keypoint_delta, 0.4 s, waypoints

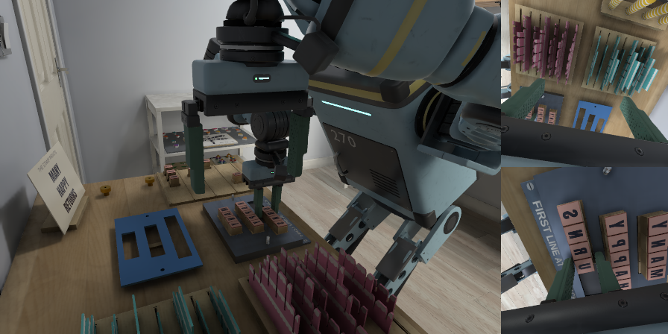R 47 371 645, -1 100 2, -91 0 -41, 31. L 2 143 332, 0 100 -1, -91 0 -42, 110. Base. Camera 398, 1 38 92, 100 -3 0

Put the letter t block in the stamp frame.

R497472509503499503495500499 L500500500 B500500500
